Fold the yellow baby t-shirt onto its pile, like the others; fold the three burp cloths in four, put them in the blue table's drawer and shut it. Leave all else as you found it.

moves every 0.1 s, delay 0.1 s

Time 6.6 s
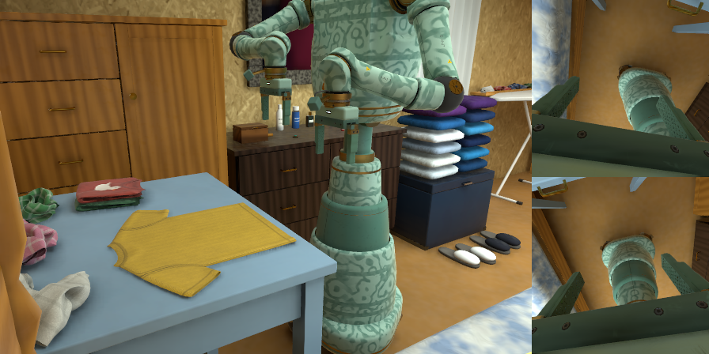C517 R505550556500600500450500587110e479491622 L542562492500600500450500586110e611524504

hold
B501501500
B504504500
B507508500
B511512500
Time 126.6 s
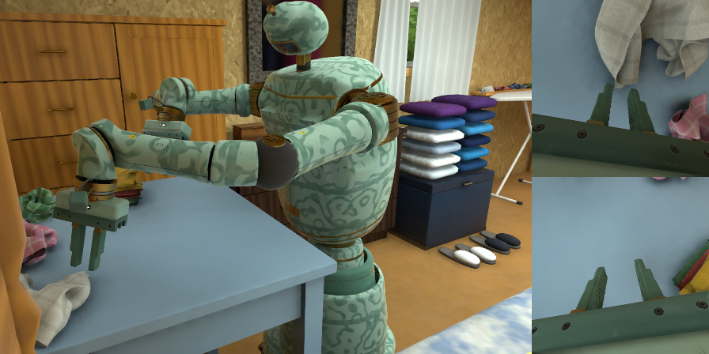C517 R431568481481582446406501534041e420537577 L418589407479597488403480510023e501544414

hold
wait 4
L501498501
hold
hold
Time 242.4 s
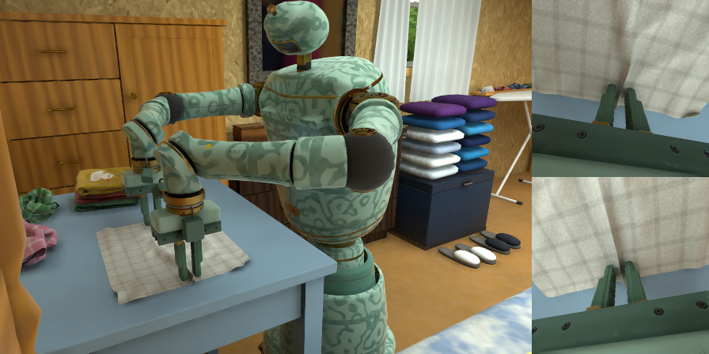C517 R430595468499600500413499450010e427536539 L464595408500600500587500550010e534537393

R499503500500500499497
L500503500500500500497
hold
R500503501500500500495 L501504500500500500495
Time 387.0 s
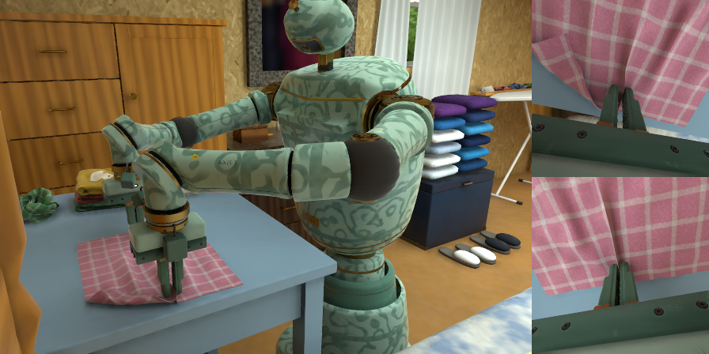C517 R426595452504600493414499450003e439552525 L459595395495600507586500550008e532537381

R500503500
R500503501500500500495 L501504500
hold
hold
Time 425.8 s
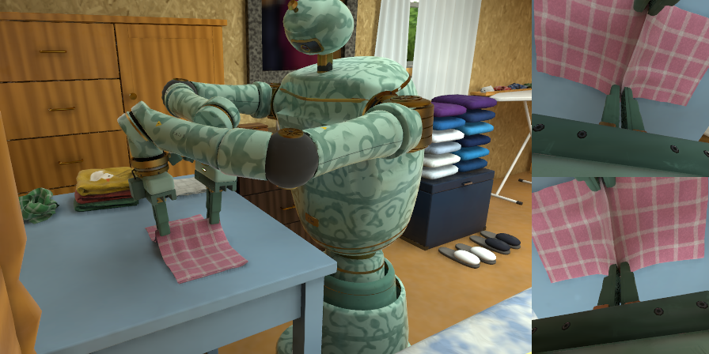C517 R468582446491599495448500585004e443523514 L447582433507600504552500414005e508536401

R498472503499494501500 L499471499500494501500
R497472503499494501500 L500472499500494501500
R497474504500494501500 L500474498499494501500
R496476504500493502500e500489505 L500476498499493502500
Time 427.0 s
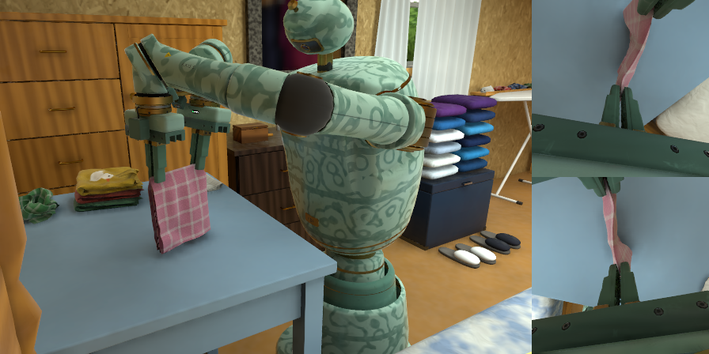C517 R460555452484598486414493551004e440512524 L447555431494600502585507448005e513516398

R488489507500484505500 L502489499500484504500
R488492507500484505500 L501492501500484505500
R488494507501484506500 L500494501500485506500
R487495507501485506500 L500496501500485506500
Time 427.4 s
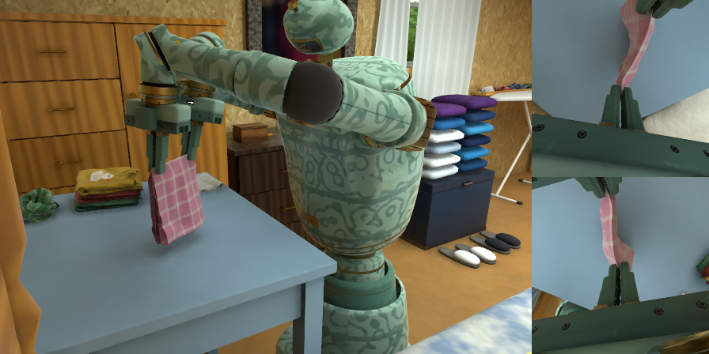C517 R456552454481597483406488533004e438513528 L447552431487599500593512467005e515513397

R486496507501485507500e494511509 L499496503501485506500
R486497507501485507500 L499496505501485507500
R486497506501485507500 L499497507501485507500
R485497506501485507500 L499497507501485507500
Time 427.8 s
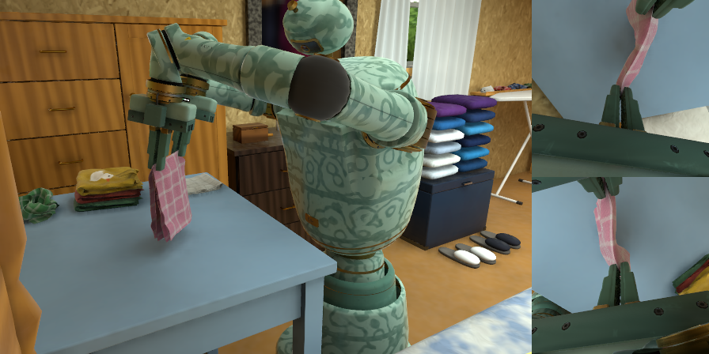C517 R450550457476595480403478511004e436517531 L446550432478598497597521488005e517511396

R484497507501485507500 L499497508501485507500
R483498508501485507500 L498497508501485507500
R484498507501485507500 L498498509501485507500
R483498507502485507500 L497498509502485507500
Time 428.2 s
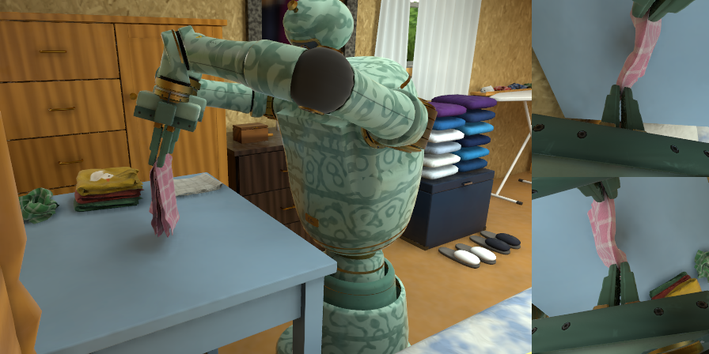C517 R443549460472593475406469490004e434522536 L445550435470595493595530509005e518508396

R483498507502486508500 L496498509502486508500
R482499508501487509500 L495499510502486509500
R481500509501487510500e497519510 L493499512502487509500
R481499509502488509500e498519509 L492499513501488509500
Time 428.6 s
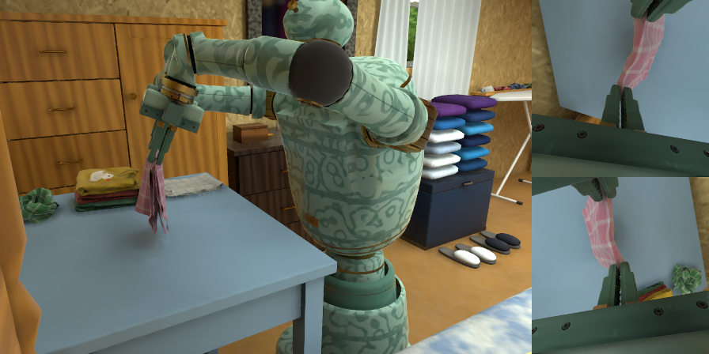C517 R434549463466589470415457469004e432529542 L443549440460591488585542531005e518505398

R483499507502489508500e498516510 L493500513501489508500
R487499506501492507500e499512508 L495500510501492507500
R491500505501494505500 L496500507501494505500
R495500502501497503500 L498499504
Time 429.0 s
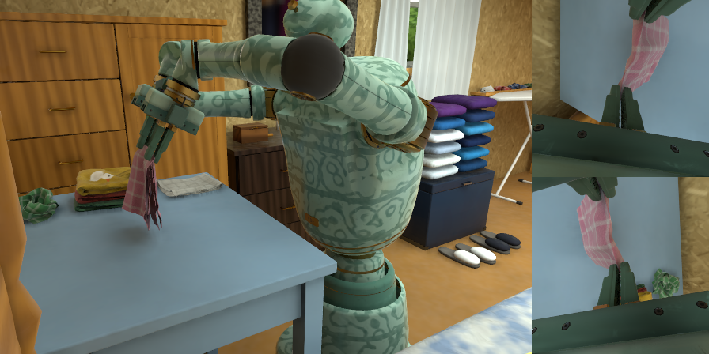C517 R429549466462587468424451458004e431534544 L440549444454587484577549541005e516504401

hold
hold
hold
hold
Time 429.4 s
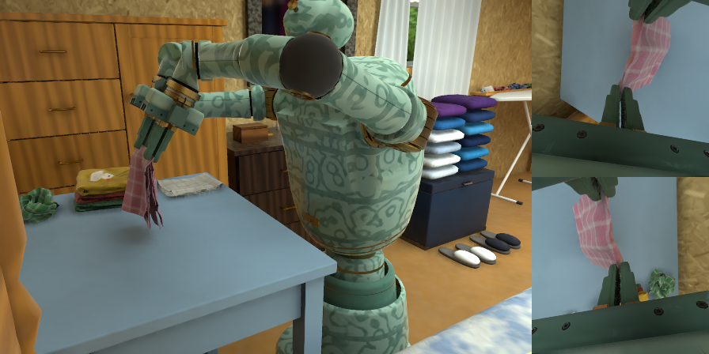C517 R428549466461586468425450457004e431535545 L440549444453587483576549543005e515503401

hold
hold
hold
R501499501500499500500
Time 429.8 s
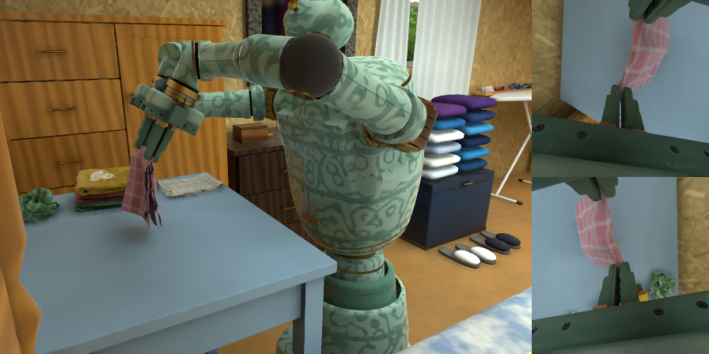C517 R428549466461586468425450457004e431535545 L440549444453587483576549543005e515503401

hold
hold
hold
hold
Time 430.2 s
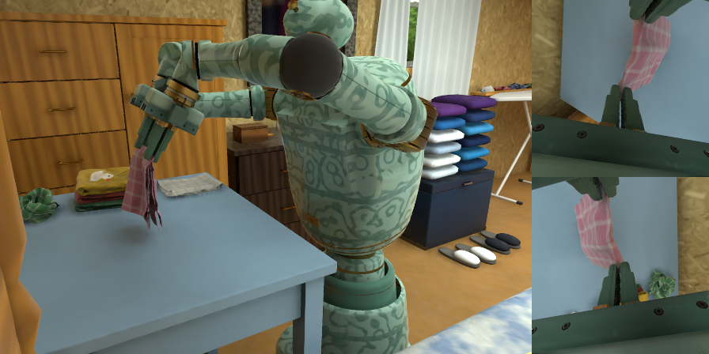C517 R428549466461586467425450456004e431535545 L440549444453587483576549543005e515503401

hold
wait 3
B498498500
B493492500
R501499501 B485483500
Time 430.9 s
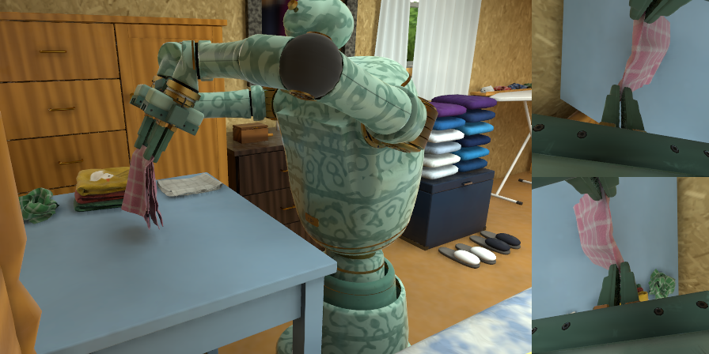C517 R428549466461586468425450456004e431535545 L440549444453587483576549543005e515503402

B477475500
B471468500
B468465500
B467464500
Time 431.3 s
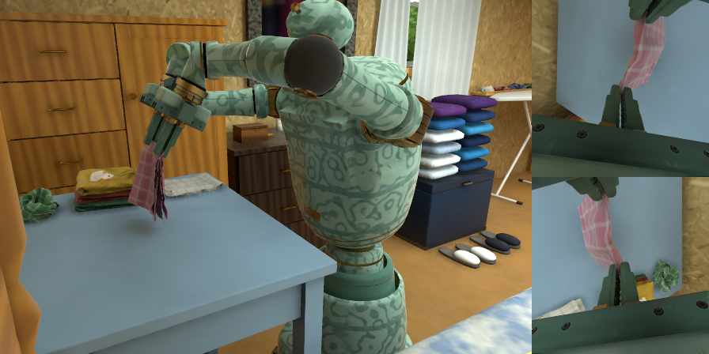C517 R431549481461586468425450456004e435535563 L443549460453587483576549543005e519503419

B469466500
B474471500
B481479500
R500500498500500500500 B490489500
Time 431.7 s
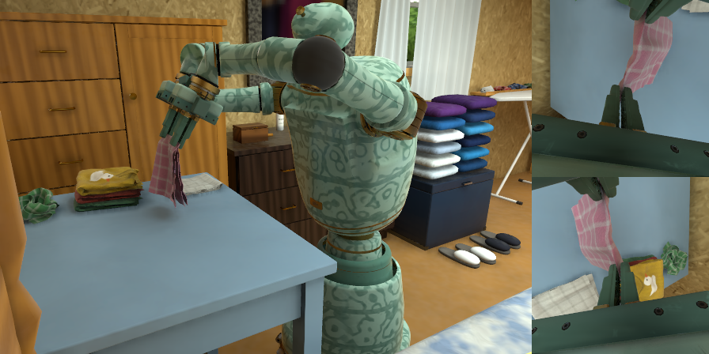C517 R435549497461586467426450456004e438535576 L447549476453587483576550543005e522503433

hold
hold
hold
hold
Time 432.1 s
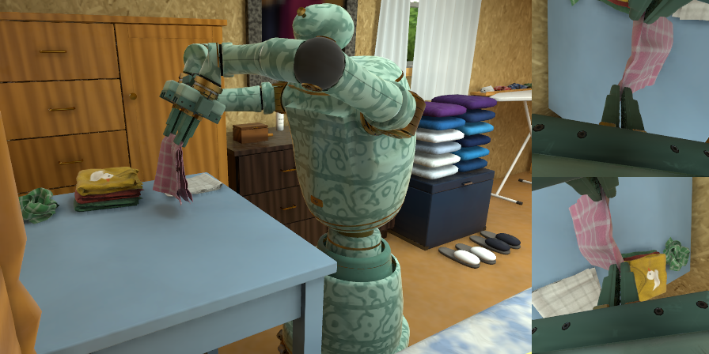C517 R435549500461586467425450456004e439535580 L448550479453587483576549543005e523503436

hold
hold
hold
hold
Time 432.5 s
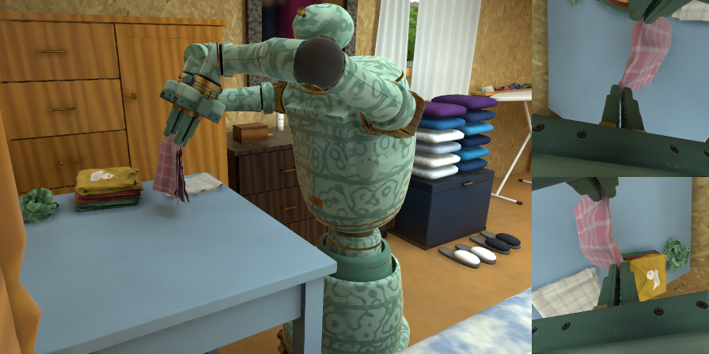C517 R435549501461586467425450456004e439535580 L448549479453587483576549543005e523503436

hold
hold
hold
hold
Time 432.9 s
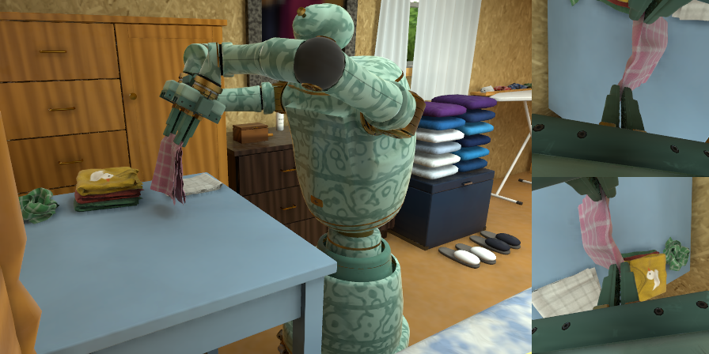C517 R435549501461586467425450456004e439535580 L448549479453587483576549543005e523503436

hold
hold
hold
R498503500499500501500 L499503500499500502500
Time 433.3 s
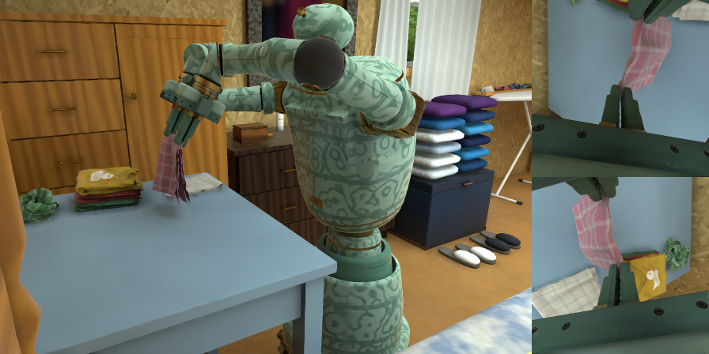C517 R435549501461586467425450456004e439535580 L448549479453587483576549543005e523503436

R496508500498500503500 L497508500498500504500
R496514500497500505500 L497514500497500505500
R497517500497500506500 L498517500497499506500
R501519501497501505500 L501518501498500505500
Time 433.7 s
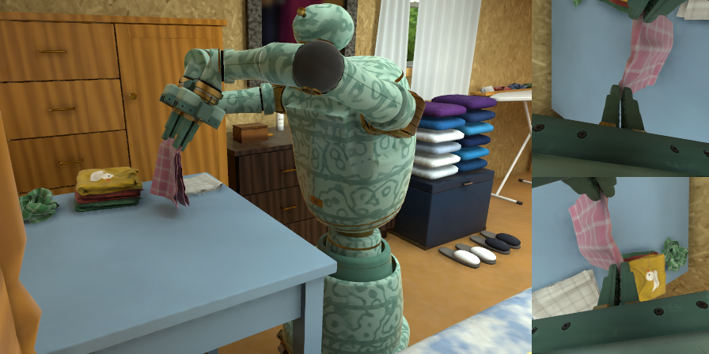C517 R434554500457583465428445458004e439542581 L446554479448583480573555541005e522506436

R505519503 L505518503499500503500
R510517506 L510517505
R514514508501499499500 L514515508500500499500
R517513510501499498500 L517513509501500498500
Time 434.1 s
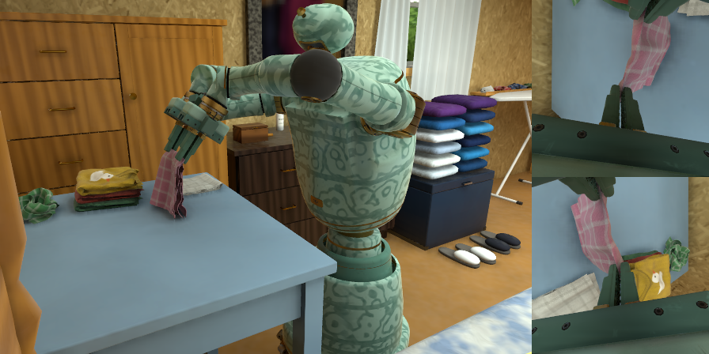C517 R436561502454581463429442460004e440547584 L449561480445581479570558541005e522509435

R517513510501500498500e501505505 L518513510501500498500
R517514509502500497500e501506504 L517514509501500497500
R516515508502500497500 L516515509502500496500
R515515509502500497500 L515515509502500496500
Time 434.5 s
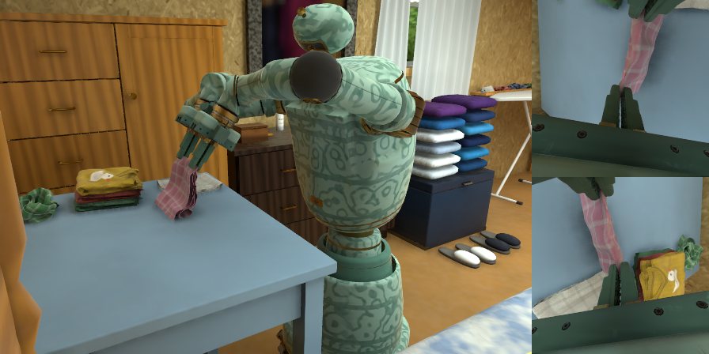C517 R442566505457583464428444459004e440549586 L455566484448583480572556541005e521509435

R515515509502500497500 L515515509502500497500
R515515509502500496500 L515515508502500497500
R515515508502500496500 L515515508502500497500
R515515508502500497500 L515515508502500497500
